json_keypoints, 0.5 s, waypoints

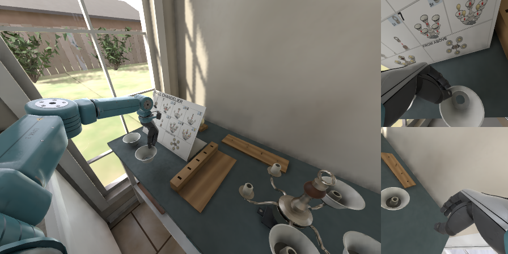R 539 -403 309, 0 0 -100, 100 0 0, 30, tips 15 24 125, 21 69 125, 4 69 125. L 509 448 90, -60 -18 -78, -75 -22 62, 0, tips 16 -39 124, 22 -52 125, 5 -52 125. Base. Head 28 34. Camera 181 42 536, 73 39 -57, 47 -88 0
{"right": {"points": [538.9, -403.1, 429.2, 514.1, -402.9, 309.2, 563.9, -403.1, 309.2], "thumb": [15.0, 24.3, 124.6], "index": [20.8, 69.1, 125.1], "middle": [4.5, 69.1, 125.2]}, "left": {"points": [580.3, 469.3, 183.4, 501.1, 445.4, 95.9, 516.0, 449.9, 83.4], "thumb": [15.7, -38.5, 123.6], "index": [21.7, -51.6, 124.7], "middle": [4.6, -52.3, 125.2]}, "base": [0.0, 0.0, 0.000], "head": [0.492, 0.601]}

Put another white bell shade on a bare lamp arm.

{"right": {"points": [539.2, -403.0, 428.8, 514.1, -402.8, 308.8, 564.3, -403.0, 308.9], "thumb": [14.9, 24.4, 124.6], "index": [20.7, 69.0, 125.1], "middle": [3.6, 68.6, 125.4]}, "left": {"points": [585.2, 257.3, 246.4, 502.0, 255.9, 159.3, 517.5, 256.2, 146.7], "thumb": [16.5, -49.4, 119.5], "index": [20.4, -44.5, 121.8], "middle": [4.0, -47.5, 122.4]}}
